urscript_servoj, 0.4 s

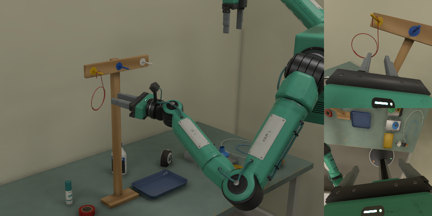R joints 127 18 -87 101 -52 96 -94, 424 12 669, 0 0 -100, 0 -100 0, 110. L joints 12 42 -12 115 -26 -38 71, 676 401 450, 98 16 13, 14 -98 14, 36. Torso joints 771. Camera -249 1615 924, 50 -81 -32, -85 -52 1
servoj([2.2220, 0.3106, -1.5263, 1.7563, -0.9133, 1.6823, -1.6435]) # right
rq_move(0) # right
servoj([0.2125, 0.7249, -0.2105, 2.0110, -0.4552, -0.6656, 1.2455]) # left
rq_move(173) # left
set_torso([0.771])

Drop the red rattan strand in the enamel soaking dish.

servoj([0.2396, 0.7258, -0.2208, 1.9922, -0.4407, -0.6642, 1.2370]) # left
